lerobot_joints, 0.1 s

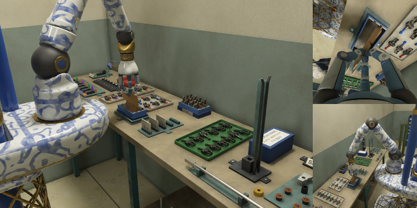R joints -18 29 10 118 -10 33 34, 420 173 115, 0 -1 -100, 100 0 0, 0, tips 0 -8 146, 5 4 146, -6 4 145. Torso joints 523. Base. Camera -178 -898 539, 53 77 -37, 81 -58 -4
{"j1.pos": -17.9, "j2.pos": 29.4, "j3.pos": 9.6, "j4.pos": 118.5, "j5.pos": -9.6, "j6.pos": 32.9, "j7.pos": 34.5, "grip.pos": 0, "thumb_x.pos": 0.0, "thumb_y.pos": -8.5, "thumb_z.pos": 146.0, "index_x.pos": 4.9, "index_y.pos": 4.0, "index_z.pos": 145.9, "middle_x.pos": -5.7, "middle_y.pos": 4.1, "middle_z.pos": 145.3, "t1.pos": 523.4, "forward.pos": 0.0, "left.pos": 0.0, "turn_left.pos": 0.0}

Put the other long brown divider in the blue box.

{"j1.pos": -18.7, "j2.pos": 29.8, "j3.pos": 9.7, "j4.pos": 118.6, "j5.pos": -9.5, "j6.pos": 32.4, "j7.pos": 35.3, "grip.pos": 14, "thumb_x.pos": -1.0, "thumb_y.pos": 11.5, "thumb_z.pos": 133.0, "index_x.pos": -16.1, "index_y.pos": -14.0, "index_z.pos": 126.9, "middle_x.pos": 17.1, "middle_y.pos": -9.9, "middle_z.pos": 126.3, "t1.pos": 523.4, "forward.pos": 0.0, "left.pos": 0.2, "turn_left.pos": 0.0}
